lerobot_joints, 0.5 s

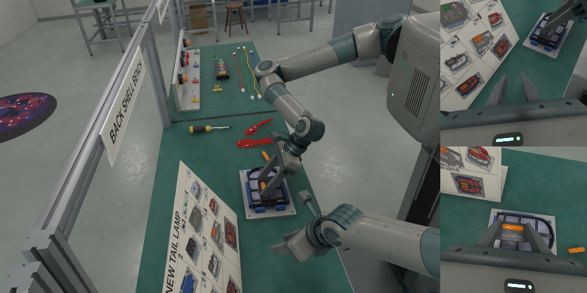R joints 73 15 -99 119 -144 96 106, 555 11 929, 55 -1 -83, -2 -100 0, 68. L joints 104 69 -130 122 -102 29 3, 549 289 973, 36 -47 -81, -79 -61 0, 40. Torso joints 795. Base. Camera 671 804 1705, 2 -80 -60, -99 5 -10
{"right_j1.pos": 72.5, "right_j2.pos": 14.8, "right_j3.pos": -99.1, "right_j4.pos": 118.8, "right_j5.pos": -143.6, "right_j6.pos": 96.5, "right_j7.pos": 106.2, "right_grip.pos": 53, "left_j1.pos": 104.0, "left_j2.pos": 69.2, "left_j3.pos": -129.8, "left_j4.pos": 122.0, "left_j5.pos": -102.3, "left_j6.pos": 28.7, "left_j7.pos": 2.5, "left_grip.pos": 31, "t1.pos": 795.4, "forward.pos": 0.0, "left.pos": 0.0, "turn_left.pos": 0.0}

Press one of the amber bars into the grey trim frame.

{"right_j1.pos": 73.2, "right_j2.pos": 15.0, "right_j3.pos": -98.3, "right_j4.pos": 119.1, "right_j5.pos": -142.5, "right_j6.pos": 96.9, "right_j7.pos": 105.7, "right_grip.pos": 8, "left_j1.pos": 104.1, "left_j2.pos": 69.2, "left_j3.pos": -129.8, "left_j4.pos": 122.0, "left_j5.pos": -102.3, "left_j6.pos": 28.7, "left_j7.pos": 2.6, "left_grip.pos": 31, "t1.pos": 795.5, "forward.pos": 0.1, "left.pos": 0.0, "turn_left.pos": 0.0}
